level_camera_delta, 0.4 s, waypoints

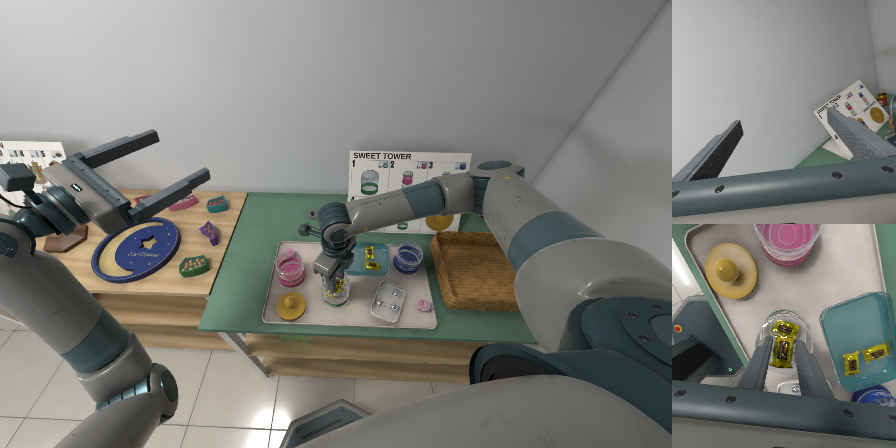R 0 682 371, 0 100 0, 54 0 84, 34. L -299 285 415, 54 7 84, 81 24 -54, 128. Camera 1581, 0 76 66, 100 0 0

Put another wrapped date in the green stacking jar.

R500524500500500500494 L500500500500500500500
